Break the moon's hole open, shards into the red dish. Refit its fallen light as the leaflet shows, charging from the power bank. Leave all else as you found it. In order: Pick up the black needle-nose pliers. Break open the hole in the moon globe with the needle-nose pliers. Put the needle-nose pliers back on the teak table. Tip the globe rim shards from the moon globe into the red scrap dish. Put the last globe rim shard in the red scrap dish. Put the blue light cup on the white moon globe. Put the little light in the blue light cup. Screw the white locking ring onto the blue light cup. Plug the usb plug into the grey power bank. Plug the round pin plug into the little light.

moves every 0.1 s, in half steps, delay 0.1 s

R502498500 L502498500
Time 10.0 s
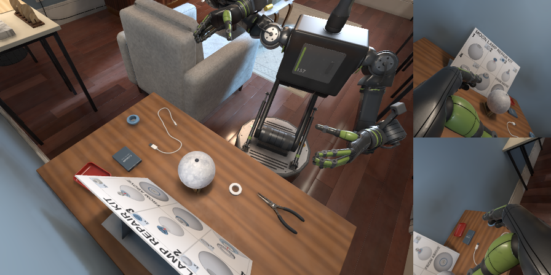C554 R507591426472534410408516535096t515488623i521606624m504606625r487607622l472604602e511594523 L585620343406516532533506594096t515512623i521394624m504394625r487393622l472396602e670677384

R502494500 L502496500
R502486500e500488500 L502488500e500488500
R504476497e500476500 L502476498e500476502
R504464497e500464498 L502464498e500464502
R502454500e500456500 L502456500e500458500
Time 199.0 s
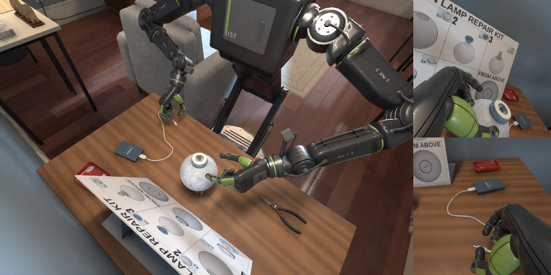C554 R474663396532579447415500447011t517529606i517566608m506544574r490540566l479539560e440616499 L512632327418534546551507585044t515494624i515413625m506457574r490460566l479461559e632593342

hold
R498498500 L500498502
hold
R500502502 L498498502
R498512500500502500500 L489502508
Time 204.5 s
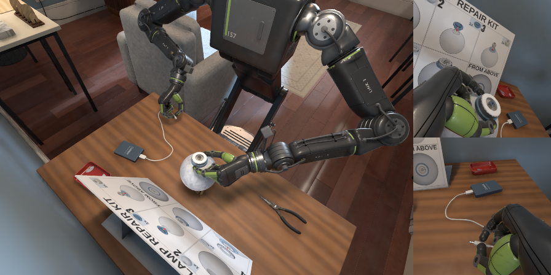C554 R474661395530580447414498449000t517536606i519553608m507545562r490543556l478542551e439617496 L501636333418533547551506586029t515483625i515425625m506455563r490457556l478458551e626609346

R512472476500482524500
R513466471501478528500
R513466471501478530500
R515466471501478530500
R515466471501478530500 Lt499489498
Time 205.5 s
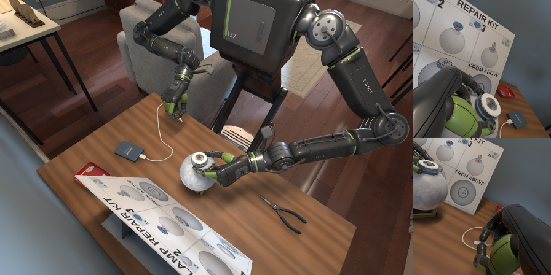C554 R480645380503589455451462422000t517536606i519553608m507545562r490543556l478542551e437622474 L501636333418533547551506586028t514483624i515424625m506455563r490457556l478458551e626609346

R513466471499476531500
R516468473501478530500
R515466471501478530500
R513466471501478528500
R514466473501478528500
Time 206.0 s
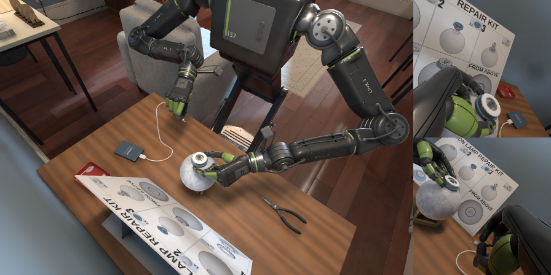C554 R483636371486588454482452414000t517536606i519553608m507545562r490543556l478542551e435620461 L501636333418533547551506586028t514483624i515424625m506455563r490457556l478458551e626609346

R516468473501476530500e487474449
R516468473501476530500
R513470471501478530500
R515474471501478530500
R517478469499476531500
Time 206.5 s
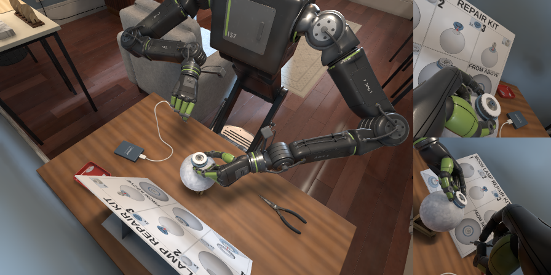C554 R487628363472582451514453413000t517536606i519553608m507545562r490543556l478542551e433613448 L501636333418533547551506586028t514483624i515424625m506455563r490457556l478458551e626609346

R515480469499476531500
R517482469501478528500
R517486467501478528500
R518490464501476530500e499464460
R516490463501478530500t502509496i502492495
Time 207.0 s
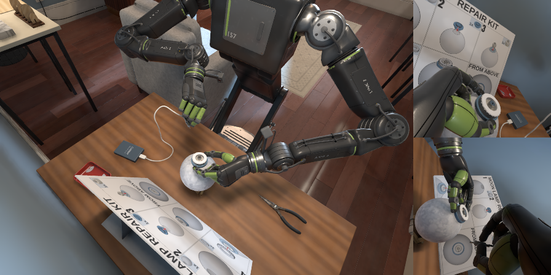C554 R491623353461573444545462419000t517536606i519553608m507545562r490543556l478542551e432605437 L501636333418533547551506586028t514483624i515424625m506455563r490457556l478458551e626609346

R516494463501478530500t502508496 Lt501490499
R518496462501476530500
R518496462499476529500t501509495i500491494
R518498462499478529500t501508496
R518500462500480526500t501510495i500490494
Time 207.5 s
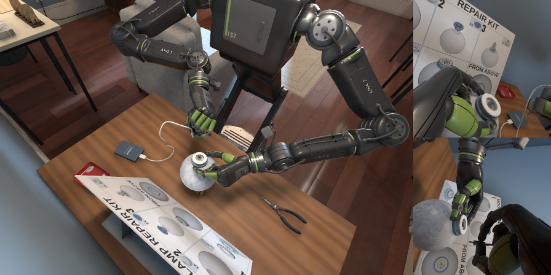C554 R495622342454560435569478431000t518536606i521553608m507545562r490543556l478542551e434597427 L501636332418533547551506586029t515483624i515425625m506455563r490457556l478458551e626609346

R516500461502484522500t500507496i499492495
R514504465500490512500t501507496e515480469
R513504471i501493495
R507502485
hold
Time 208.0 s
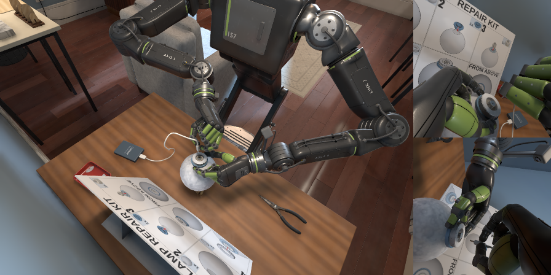C554 R500623332453554430578489438000t518535607i519553609m507545562r490543556l478542551e438593419 L501636332418533547551506586029t515483624i515425625m506455563r490457556l478458551e626609346

hold
hold
hold
hold
R499496504
hold
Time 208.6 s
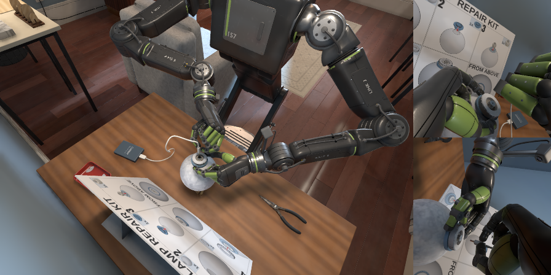C554 R500623332453555430578488439000t518535607i519553609m507545562r490543556l478542551e438593420 L501636332418533547551506586029t515483624i515425625m506455563r490457556l478458551e626609346

hold
hold
R500500502500496502500
R501500504500490502500
R499502504499482504500
R497504507499476506500
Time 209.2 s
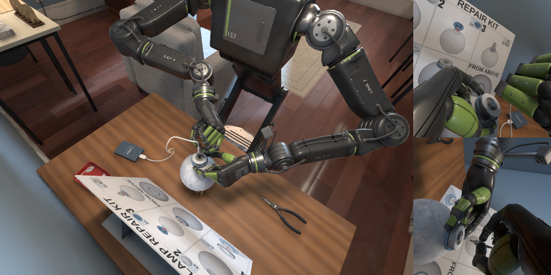C554 R500623332456554428581490442000t518535607i519553609m507545562r490543556l478542551e436592421 L501636332418533547551506586029t515483624i515425625m506455563r490457556l478458551e626609346

R499504504499470508500
R499504504499468508500
R499506504499466508500
R499506504499466508500
R499504504499468508500t501509496i502492495 Lt499489498
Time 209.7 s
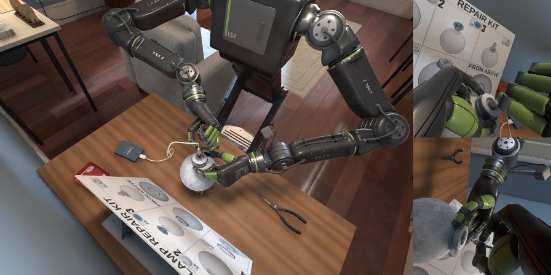C554 R500625332474550418595496468000t518535607i519553609m507545562r490543556l478542551e431584426 L501636333418533547551506586029t515483624i515425625m506455563r490457556l478458551e626609346

R498504502499472508500t501508496
R498502502499480506500
R498500502501488504500
R499498504500494500500
hold
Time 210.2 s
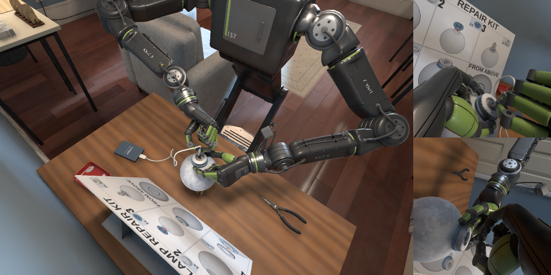C554 R500626332487549414599502487000t518536607i521553609m507545562r490543556l478542551e430577426 L501636332418533547551506586028t515483624i515424625m506455563r490457556l478458551e626609346

R500498502500500500500
R500498502
hold
R500498502499502496500
R500498502499504492500
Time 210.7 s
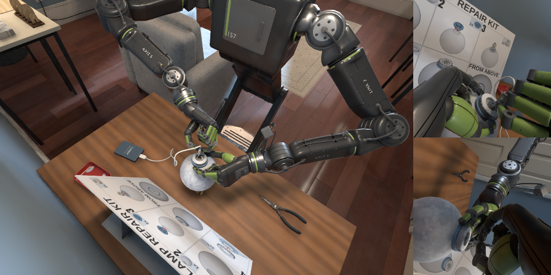C554 R501626332488549414599501487000t518536607i521553609m507545562r490543556l478542551e430578426 L501636332418533547551506586028t515483624i515424625m506455563r490457556l478458551e626609346

R500496502500508486500
R500496500499510482500
R500496500499510484500
R500496502500508488500
R500496502
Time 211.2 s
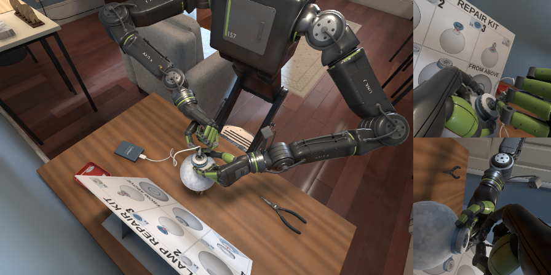C554 R501626332488551415597489479000t518536607i521553609m507545562r490543556l478542551e430587429 L501636333418533547551506586028t515483624i515424625m506455563r490457556l478458551e626609346

hold
hold
hold
R501500504
R501502504
R500502502
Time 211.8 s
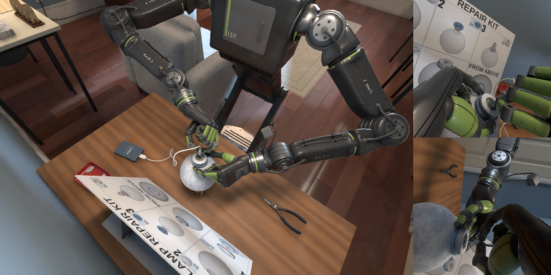C554 R501626332488551415597487479000t518536607i521553609m507545562r490543556l478542551e430588429 L501636332418533547551506586028t514483624i515424625m506455563r490457556l478458551e626609346

hold
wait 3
R498500502
hold
hold
R498500502
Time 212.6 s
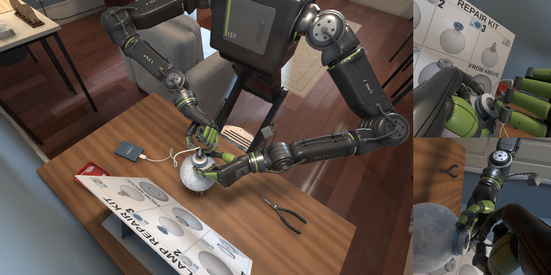C554 R501627332488551415597487479000t518536607i521553609m507545562r490543556l478542551e430588429 L501636332418533547551506586028t514483624i515424625m506455563r490457556l478458551e626609346

R498502502
R500504502
R500504502
hold
Rt502509495i500491494
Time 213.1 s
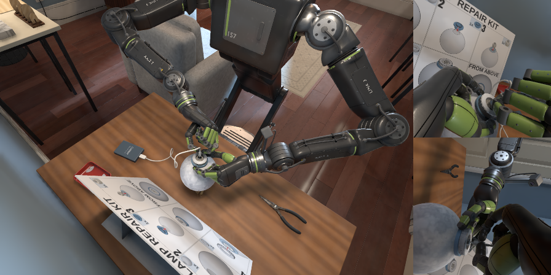C554 R501628332488551415597487479000t518536607i521553609m507545562r490543556l478542551e430589429 L501636333418533547551506586028t514483624i515424625m506455563r490457556l478458551e626609346

Rt502511494i500490493
Rt502512493i501489492
Rt503516491i502486490
R498502502t504519488i503483487
R500506502t504516490i503486490
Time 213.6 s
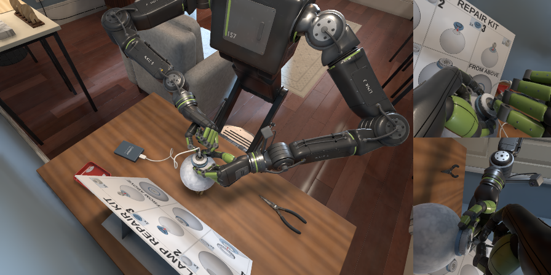C554 R501628332488551415597487479000t517536607i519553609m507545562r490543556l478542551e430589429 L501636332418533547551506586028t514483624i515424625m506455563r490457556l478458551e626609346

R498508502 Lt501490499i501510499
R498510502t504518489i504484488
R498512502t504520487i504482486
R500512502
R500508502
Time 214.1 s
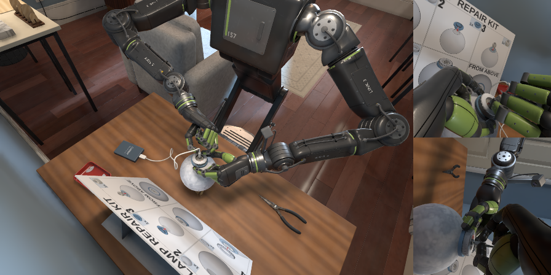C554 R501629332488550414597487479000t517536607i519553609m507545562r490543556l478542551e431591429 L501636333418533547551506586028t515483624i515424625m506455563r490457556l478458551e626609346

R498508502
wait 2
R498506502
R498502502
R498500502
R498498502
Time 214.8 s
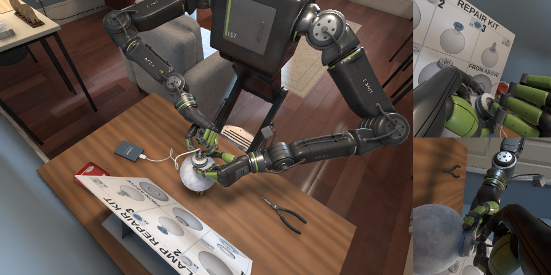C554 R501629332488551415597487479000t517536607i519553609m507545562r490543556l478542551e431590429 L501636333418533547551506586028t515483624i515424625m506455563r490457556l478458551e626609346

hold
hold
Rt503511494i502490494
Rt499500500i500499500
Rt500498500i500502500
